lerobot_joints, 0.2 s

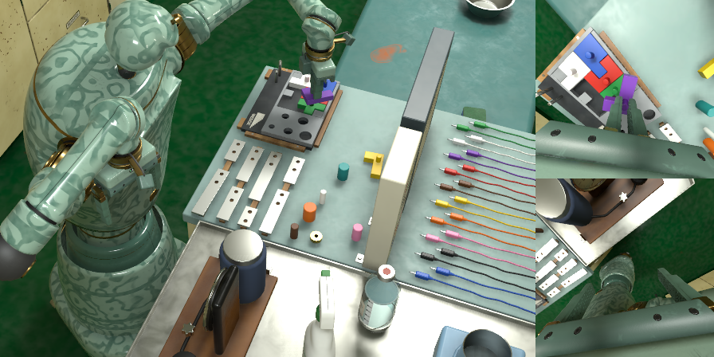R joints 168 67 -97 122 -110 162 -163, 296 -299 267, -1 0 -100, -37 -93 0, 110. L joints 133 62 -104 113 -114 117 -131, 477 305 93, 1 0 -100, 62 -79 1, 11. Torso joints 195. Base. Camera 830 -1051 1359, -22 62 -75, 93 35 2
{"right_j1.pos": 168.2, "right_j2.pos": 67.1, "right_j3.pos": -96.7, "right_j4.pos": 122.2, "right_j5.pos": -109.7, "right_j6.pos": 161.5, "right_j7.pos": -162.8, "right_grip.pos": 100, "left_j1.pos": 133.3, "left_j2.pos": 62.3, "left_j3.pos": -103.8, "left_j4.pos": 112.8, "left_j5.pos": -113.6, "left_j6.pos": 116.9, "left_j7.pos": -131.3, "left_grip.pos": 10, "t1.pos": 195.1, "forward.pos": 0.0, "left.pos": 0.0, "turn_left.pos": 0.0}

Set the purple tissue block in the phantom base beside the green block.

{"right_j1.pos": 168.3, "right_j2.pos": 67.2, "right_j3.pos": -96.7, "right_j4.pos": 122.2, "right_j5.pos": -109.7, "right_j6.pos": 161.5, "right_j7.pos": -162.8, "right_grip.pos": 100, "left_j1.pos": 135.7, "left_j2.pos": 66.3, "left_j3.pos": -104.3, "left_j4.pos": 120.2, "left_j5.pos": -112.2, "left_j6.pos": 117.5, "left_j7.pos": -146.3, "left_grip.pos": 0, "t1.pos": 195.2, "forward.pos": 0.0, "left.pos": 0.0, "turn_left.pos": 0.0}
